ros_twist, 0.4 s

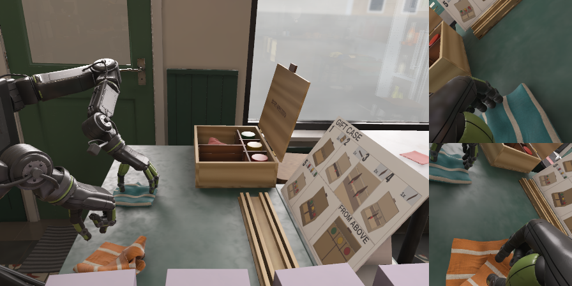R 421 -254 902, 0 1 -100, 77 64 0, 8, tips 15 30 124, 16 63 125, 6 44 74, -10 40 66, -22 39 60. L 464 40 831, 1 1 -100, -100 5 -1, 74, tips 15 -2 124, 21 -91 126, 4 -91 126, -13 -92 122, -28 -93 108. Base. Camera 614 -832 1347, 9 92 -38, 100 -8 4

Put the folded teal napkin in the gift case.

right_twist: {linear: {x: 0.000, y: 0.000, z: 0.000}, angular: {x: 0.00, y: 0.00, z: 0.00}}
right_gripper: {position: 0.008}
right_thumb: {thumb_x: 0.000, thumb_y: 0.000, thumb_z: 0.000}
right_index: {index_x: 0.000, index_y: 0.000, index_z: 0.000}
right_middle: {middle_x: 0.000, middle_y: 0.000, middle_z: 0.000}
right_ring: {ring_x: 0.000, ring_y: 0.000, ring_z: 0.000}
right_little: {little_x: 0.000, little_y: 0.000, little_z: 0.000}
left_twist: {linear: {x: 0.000, y: 0.000, z: -0.011}, angular: {x: 0.00, y: 0.00, z: 0.00}}
left_gripper: {position: 0.074}
left_thumb: {thumb_x: 0.000, thumb_y: 0.000, thumb_z: 0.000}
left_index: {index_x: 0.000, index_y: 0.000, index_z: 0.000}
left_middle: {middle_x: 0.000, middle_y: 0.000, middle_z: 0.000}
left_ring: {ring_x: 0.000, ring_y: 0.000, ring_z: 0.000}
left_little: {little_x: 0.000, little_y: 0.000, little_z: 0.000}
cmd_vel: {linear: {x: 0.000, y: 0.000}, angular: {z: 0.000}}
